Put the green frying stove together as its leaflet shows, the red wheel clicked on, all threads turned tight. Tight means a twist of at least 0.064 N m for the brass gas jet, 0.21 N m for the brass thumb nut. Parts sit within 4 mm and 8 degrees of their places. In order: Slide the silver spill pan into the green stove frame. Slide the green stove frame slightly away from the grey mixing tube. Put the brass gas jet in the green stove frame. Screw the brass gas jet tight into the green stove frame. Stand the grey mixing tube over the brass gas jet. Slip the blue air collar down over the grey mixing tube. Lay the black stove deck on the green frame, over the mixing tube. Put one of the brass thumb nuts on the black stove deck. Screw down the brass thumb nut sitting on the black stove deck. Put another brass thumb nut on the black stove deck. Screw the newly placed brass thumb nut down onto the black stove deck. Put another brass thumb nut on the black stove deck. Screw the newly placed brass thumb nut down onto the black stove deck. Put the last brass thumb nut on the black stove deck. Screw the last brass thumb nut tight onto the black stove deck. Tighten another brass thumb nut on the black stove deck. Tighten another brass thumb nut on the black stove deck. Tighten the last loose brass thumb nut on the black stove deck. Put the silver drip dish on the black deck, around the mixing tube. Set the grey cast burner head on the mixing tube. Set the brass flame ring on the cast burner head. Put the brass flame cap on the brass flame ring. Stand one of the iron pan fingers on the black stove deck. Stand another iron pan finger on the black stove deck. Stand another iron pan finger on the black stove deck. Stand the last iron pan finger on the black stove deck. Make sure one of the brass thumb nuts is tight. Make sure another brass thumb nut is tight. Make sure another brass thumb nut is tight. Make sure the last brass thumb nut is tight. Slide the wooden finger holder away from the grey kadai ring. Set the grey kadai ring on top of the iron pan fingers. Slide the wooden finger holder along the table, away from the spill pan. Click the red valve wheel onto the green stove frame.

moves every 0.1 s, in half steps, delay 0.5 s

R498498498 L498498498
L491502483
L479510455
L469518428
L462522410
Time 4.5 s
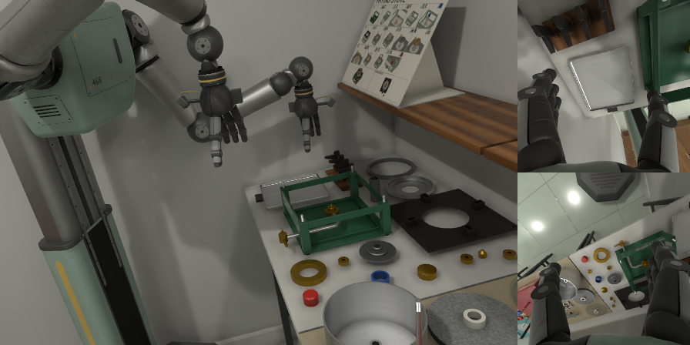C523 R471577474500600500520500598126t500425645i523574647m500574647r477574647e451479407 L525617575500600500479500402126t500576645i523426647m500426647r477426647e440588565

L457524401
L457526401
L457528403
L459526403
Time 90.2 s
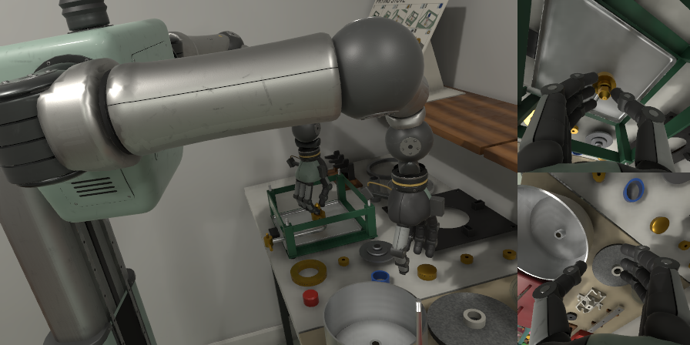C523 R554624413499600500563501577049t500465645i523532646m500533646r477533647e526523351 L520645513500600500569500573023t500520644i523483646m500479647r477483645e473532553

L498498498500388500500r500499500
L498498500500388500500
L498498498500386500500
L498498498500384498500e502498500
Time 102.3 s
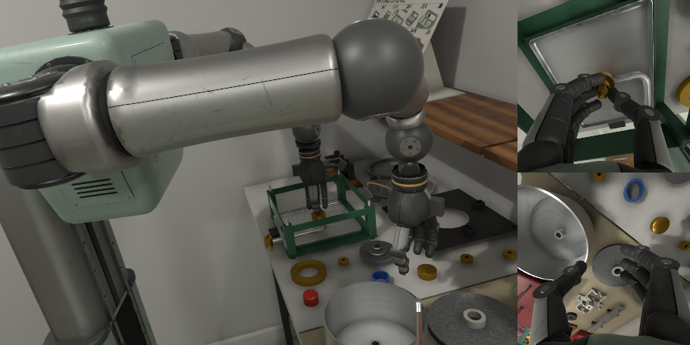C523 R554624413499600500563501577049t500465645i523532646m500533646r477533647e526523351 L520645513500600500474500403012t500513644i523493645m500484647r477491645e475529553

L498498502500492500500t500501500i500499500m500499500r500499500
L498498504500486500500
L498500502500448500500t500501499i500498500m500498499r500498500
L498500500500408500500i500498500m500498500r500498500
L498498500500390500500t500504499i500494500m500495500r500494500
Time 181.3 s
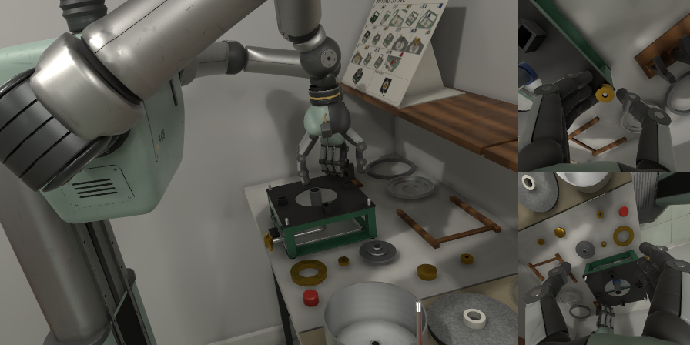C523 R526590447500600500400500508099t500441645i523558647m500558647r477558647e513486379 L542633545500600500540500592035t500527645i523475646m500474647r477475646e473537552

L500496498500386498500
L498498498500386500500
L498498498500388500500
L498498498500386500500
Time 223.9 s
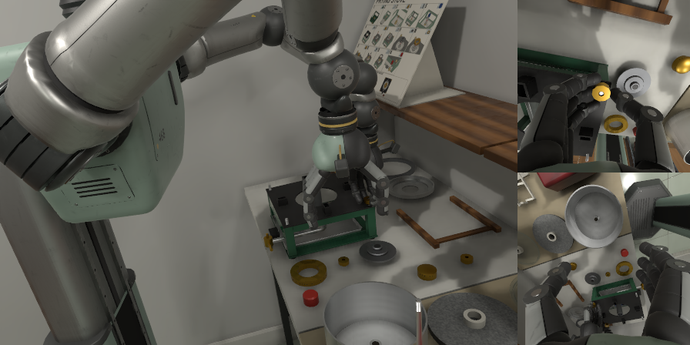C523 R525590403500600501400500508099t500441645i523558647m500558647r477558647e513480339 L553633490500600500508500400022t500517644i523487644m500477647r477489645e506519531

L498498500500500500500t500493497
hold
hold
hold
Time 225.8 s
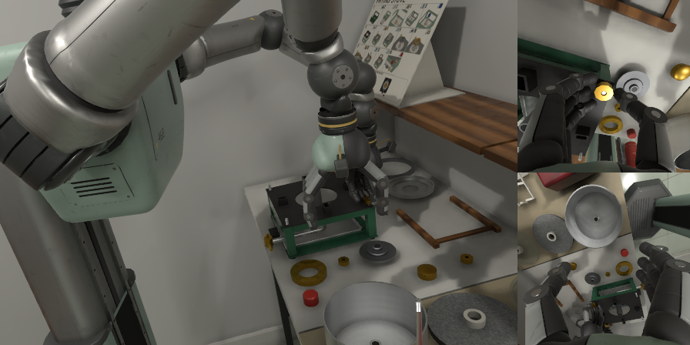C523 R525590403500600500400500508099t500441645i523558647m500558647r477558647e513480339 L553633490500600500548500412034t500524645i523481645m500473648r477481645e505522532

L498498498500390498500
L498498496500388498500
L498498498500388500500e504512496
L498498498500390500500
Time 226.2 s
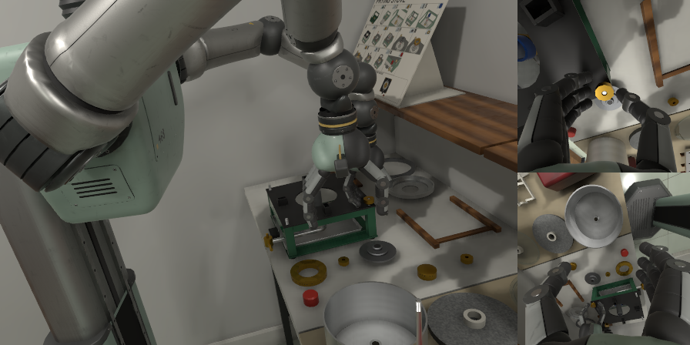C523 R525590403500600501400500508099t500441645i523558647m500558647r477558647e513481338 L552633490500600500598500478036t500527645i523476646m500474647r477476646e504526533

L500496496500388500500
L498498498498388500500
L500498498500390500500e500510498
L498498498500388500500
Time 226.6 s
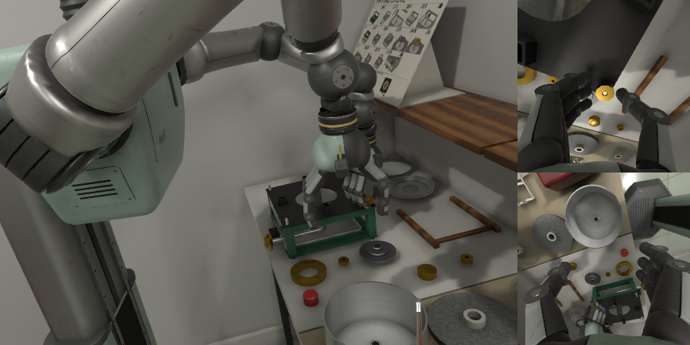C523 R525590403500600500400500508099t500441645i523558647m500558647r477558647e513481338 L552633490500600500575500567035t500527645i523475647m500475647r477476646e503530534

L498498498500388500500
L498500500500390500500
L500498498500388500500e500510498
L498496498500388500500e506494496
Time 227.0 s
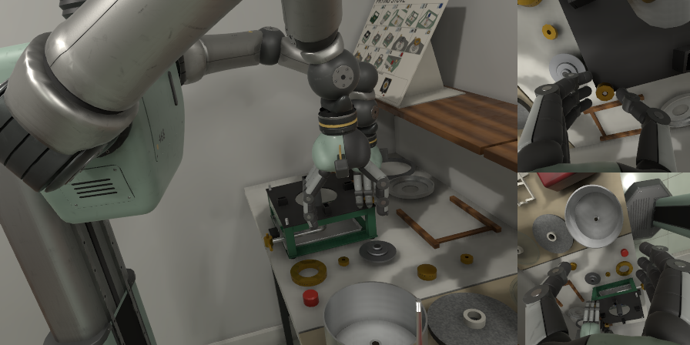C523 R525590403500600501400500508099t500441645i523558647m500558647r477558647e513481338 L553633490500600500510500599035t500527645i523475647m500475647r477476646e502532535

L498496498500388500500
L498496498500390498500e502504498
L496500500500388500500
L498498500500396500500
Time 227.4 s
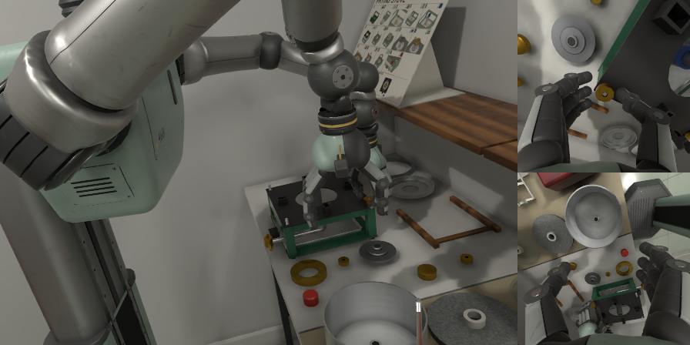C523 R525590403500600500400500508099t500441645i523558647m500558647r477558647e513480339 L553633490500600500432500574035t500527645i523475647m500475647r477475646e502535535

L498498500500436500500
L498498498500478498500
hold
hold
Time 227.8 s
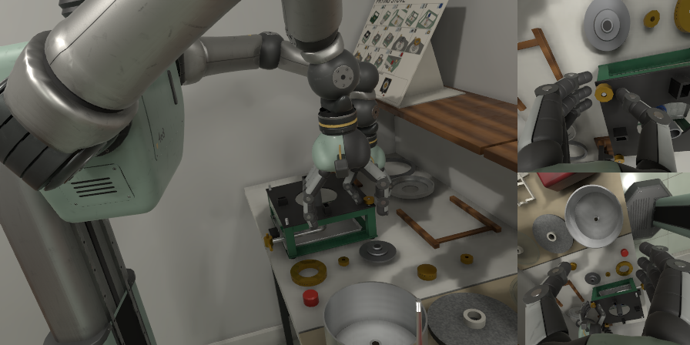C523 R525590403500600501400500508099t500441645i523558647m500558647r477558647e513480339 L553633490500600500401500487035t500527645i523475647m500475647r477475646e501536535

L498496496500502500500t500499500i500502500m500502500r500501500
L496496496500504500500t500495500i500505500m500505500r500504500
L496498496500506500500t500492500i500505500m500505500r500508500
L496498498500506500500t500491500i500505500m500505500r500504500
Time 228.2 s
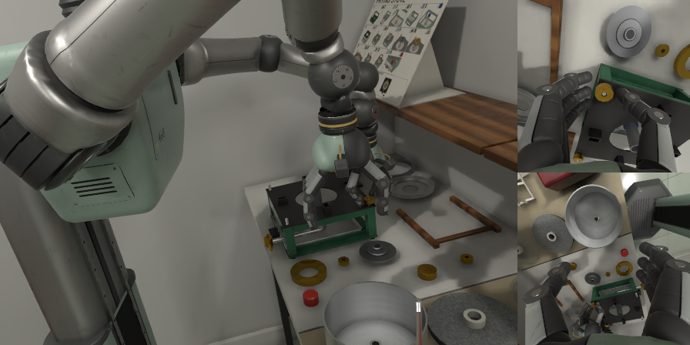C523 R525590403500600500400500508099t500441645i523558647m500558647r477558647e513480339 L553633490500600500409500459035t500527645i523475647m500475647r477475646e501537535

L496498498500510500500t500496500i500505500m500501500r500504500
L496498498502520500500i500505500r500504501
L496498498502556500500t500497499i500502499m500504499r500502500e510490493
L498498500500592500500t500492497i500503498m500507498r500503499
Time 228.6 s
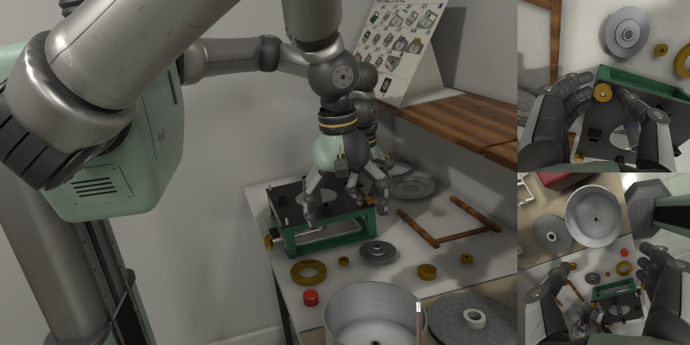C523 R525590403500600500400500508099t500441645i523558647m500558647r477558647e513480339 L553633490500600500408500462029t500524645i523478647m500478647r477478646e501537535

L498498500500606500500t500488496i500504498m500509498r500504498
L498498500500608500500t500489496
L500496500500610500500t500489496i500504499m500509498r500504499e510484493
L502498500500610500500m500510497
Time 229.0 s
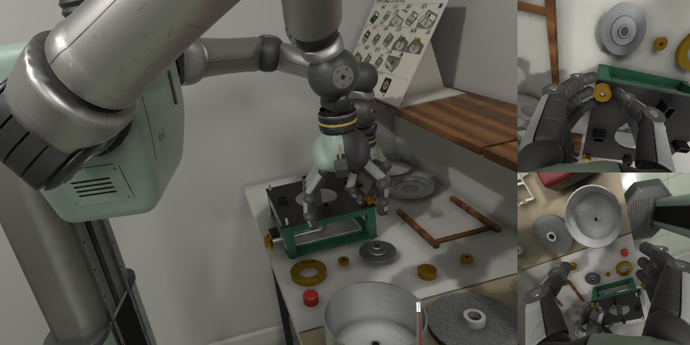C523 R525590403500600500400500508099t500441645i523558647m500558647r477558647e513480339 L552633490500600500403500475026t500521645i523483647m500477647r477483647e501537535

L502498498502610500500m500511497
L502498498502612500500t500489496
L502498498500612500500i500501500r500501500e511484491
L502498496500610500500
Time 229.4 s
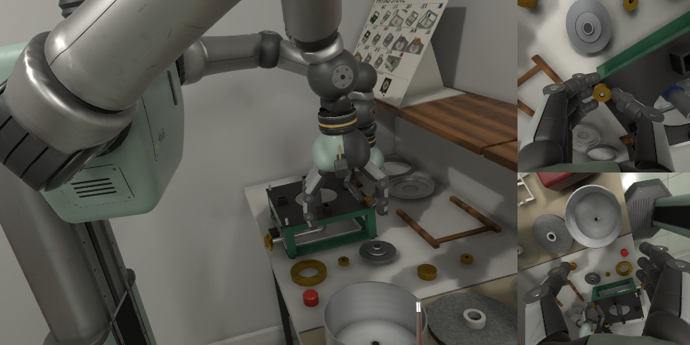C523 R525590403500600500400500508099t500441645i523558647m500558647r477558647e513480339 L552633491500600500420500561022t500518644i523487645m500478647r477487645e502533535

L502496494500610500500
L502496494500610500500
L502498494500612500500t500490497e511486489
L501498492500610500500
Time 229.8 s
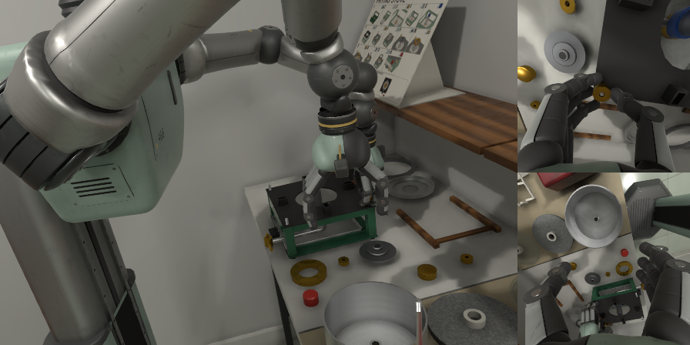C523 R525590403500600500400500508099t500441645i523558647m500558647r477558647e513481339 L552633491500600500492500600022t500518644i523489644m500478647r477488645e503530534

L499498492500610498500t500491497i500499500m500510497r500499500
L497498492500612498500t500492497e509480491
L497498492500610500500
L497498492500612500500
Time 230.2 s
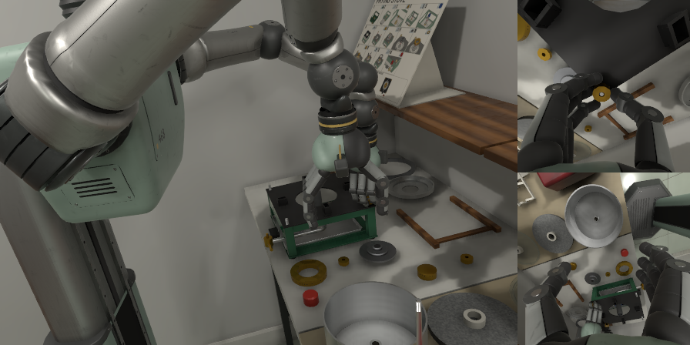C523 R525590403500600500400500508099t500441645i523558647m500558647r477558647e513481338 L553633491499600500569500573022t500518644i523489644m500478647r477489645e504527533

L495498492500610500500
L495498492500610500500
L493498492500612500500e509482489
L494498494500612500500e506494494
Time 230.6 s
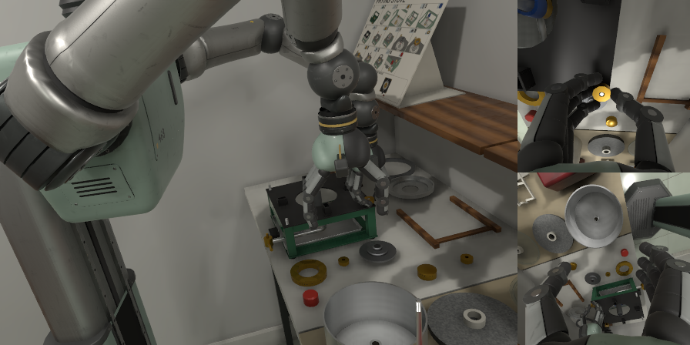C523 R525590403500600500400500508099t500441645i523558647m500558647r477558647e513480338 L554633491500600500600500508022t500518644i523489644m500478647r477488645e505524533

L494498494500610500500
L494498496500608500500e502502498
L494498496500610500500
L494498498500604500500
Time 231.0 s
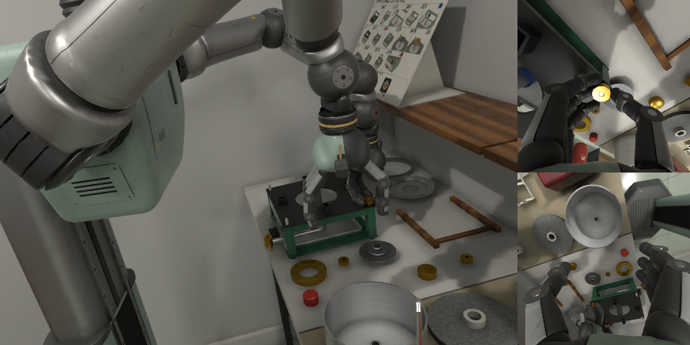C523 R525590403500600500400500508099t500441645i523558647m500558647r477558647e513480338 L554633490500600500565500424022t500517644i523488644m500478647r477488645e507520531

L494498498500564500500
L496498498500522500500
Lt500494498
L496498498500500500500t500495499i500499501r500499501
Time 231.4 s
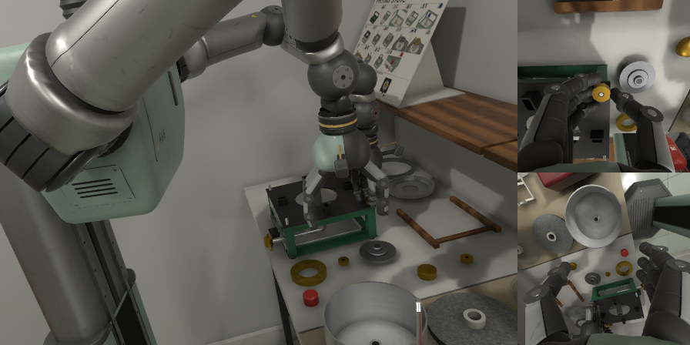C523 R525590403500600500400500508099t500441645i523558647m500558647r477558647e513481338 L553633490500600500497500400022t500517644i523488644m500478647r477488645e507520530

Lt500497500m500507499
L498498500500498500500t500499500m500502500r500499500
L498498500500496500500t500500499i500500499m500499500r500500499
L498498502500494500500t500500499i500500499
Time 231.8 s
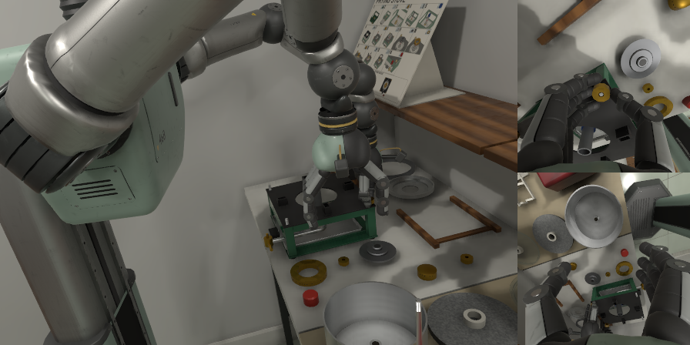C523 R525590403500600500400500508099t500441645i523558647m500558647r477558647e513481338 L553633489500600500459500409022t500517644i523488645m500477647r477488645e507518530

L498500502500486500500t500501499i500499499r500499499
L498498502500450500500i500498500m500499500r500498500
L498498500500410500500t500502500i500496501m500496500r500496501
L498498498500392498500t500506500i500491501m500494500r500491501
L500498498500390498500t500507500i500491502m500496500r500490502
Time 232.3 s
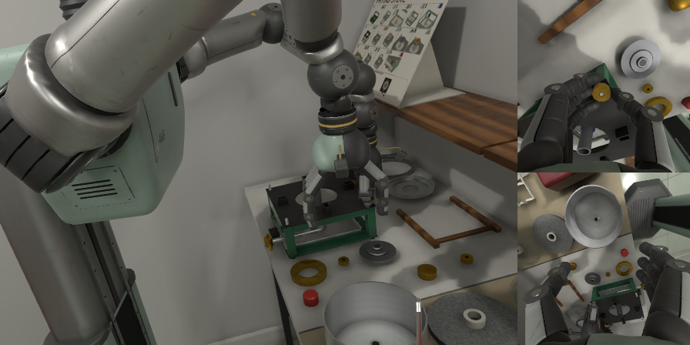C523 R525590403500600501400500508099t500441645i523558647m500558647r477558647e513481338 L553633490500600500462500408025t500519645i523488645m500476647r477487645e507518530

L498498498500390500500i500492501m500499499
L498498498500388500500t500503500i500495501m500502499r500495501
L498498496500388500500m500503499
L498498496500390500500m500502500e502514498
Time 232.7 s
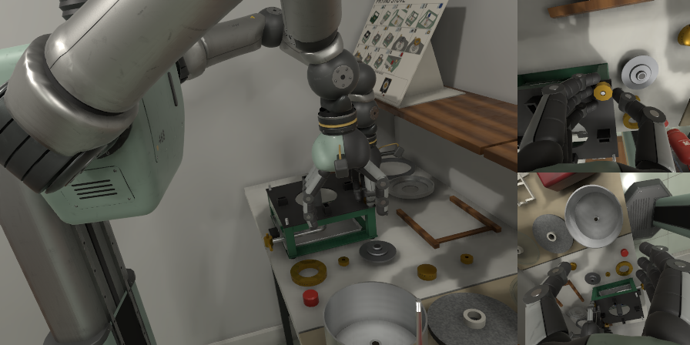C523 R525590403500600500400500508099t500441645i523558647m500558647r477558647e513481338 L553633490500600500518500402031t500522645i523484645m500474647r477484645e505522532

L498498498500390500500i500499500r500499500
L498498498500388500500i500499500
L498498498500388500500
L498496498500388500500e502510498
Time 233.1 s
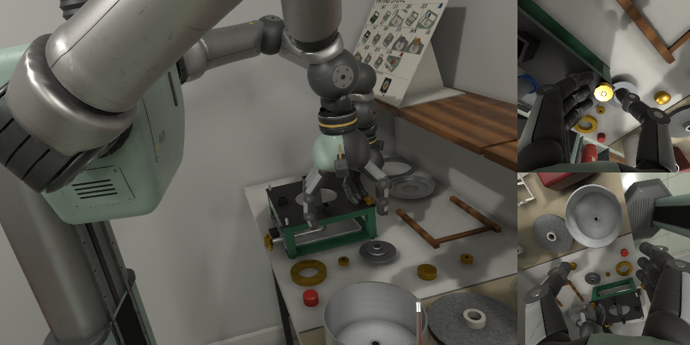C523 R525590403500600500400500508099t500441645i523558647m500558647r477558647e513481338 L553633490500600500580500440036t500527645i523477646m500473647r477476646e504525533

L498498498500388500500
L500498496500388500500
L498498496500390500500
L498498498500388500500
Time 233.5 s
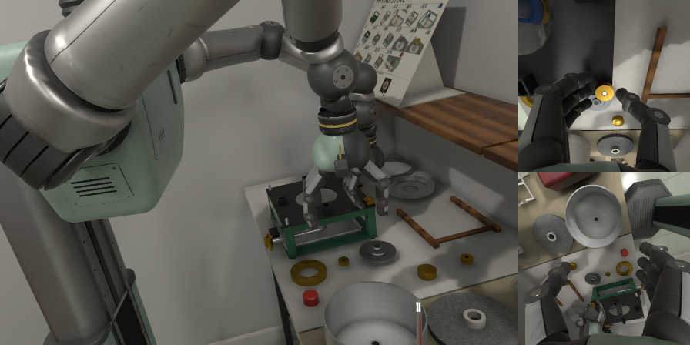C523 R525590403500600500400500508099t500441645i523558647m500558647r477558647e513480339 L553633490500600500595500530035t500527645i523475646m500475647r477475646e503530534

L500496498500388500500e500510498
L498498498500390500500
L498498498500390500500
L498498498500388500500e500512498
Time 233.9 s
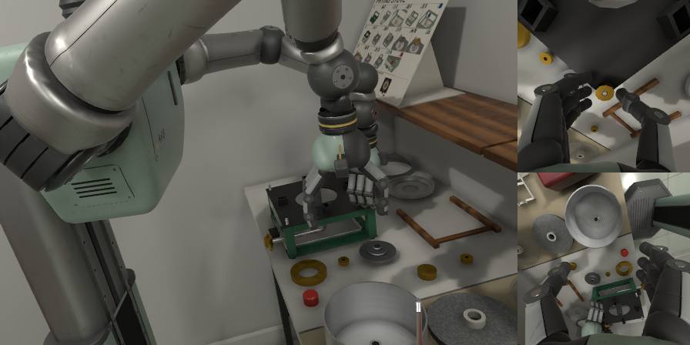C523 R525590403500600501400500508099t500441645i523558647m500558647r477558647e513481338 L553633490500600500541500591035t500527645i523475646m500475647r477475646e503533534

L500496498500388498500e506496496
L498498498500390498500
L498498500500390500500e502502498
L498498500500388500500e506496496
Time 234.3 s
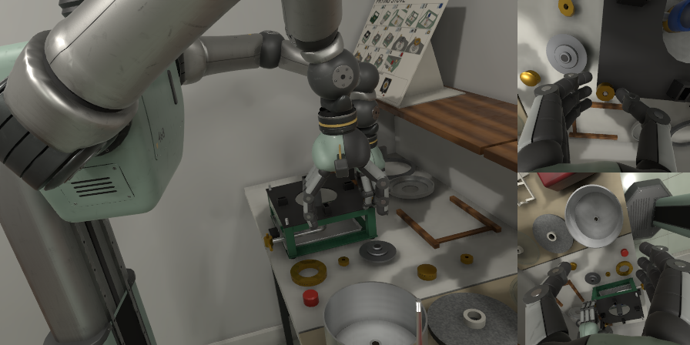C523 R525590403500600500400500508099t500441645i523558647m500558647r477558647e513480339 L553633490500600500468500595035t500527645i523475646m500475647r477475646e502535534

L498498498500388500500e506494496
L498496498500396500500
L498498498500436500500
hold
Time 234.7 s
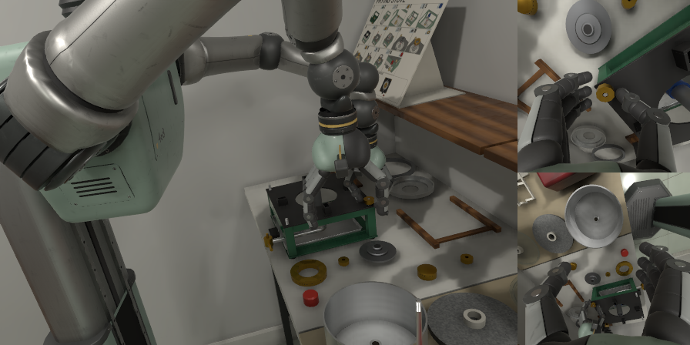C523 R525590403500600501400500508099t500441645i523558647m500558647r477558647e513480339 L553633490500600500404500529035t500527645i523475646m500475647r477475646e502536535

hold
hold
L496498498500502500500t500497500i500503500m500503500r500503500
L494498498500504500500t500494500i500504500m500505500r500504500
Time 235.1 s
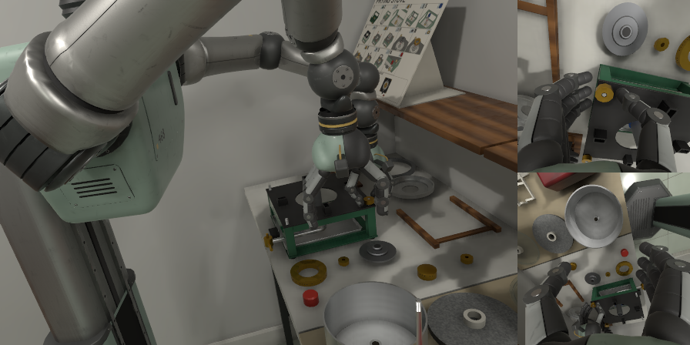C523 R525590403500600501400500508099t500441645i523558647m500558647r477558647e513481338 L553633490500600500408500460035t500527645i523475646m500475647r477475646e502536535

L494496496500506498500t500490500i500504500m500505500r500504500
L494496496500506498500t500496500i500504500m500505500r500504500
L496498498500510500500t500496500i500504500m500501500r500504500
L496498498500520500500t500501500i500504500r500504500
L496498498500556500500i500501500m500502499r500501500
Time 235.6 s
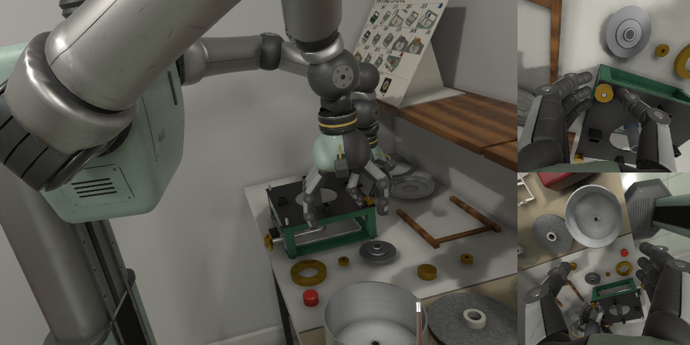C523 R525590403500600501400500508099t500441645i523558647m500558647r477558647e513481338 L553633490500600500408500460033t500526645i523476646m500476647r477476646e502536535

L498498500502592500500t500496499i500501500m500505499r500501500e506490496
L498498500502606500500t500490497i500503499m500507498r500503499
L498498500500608500500t500487495i500505498m500508497r500505498e508482495
L498498500500610500500t500488496m500508498
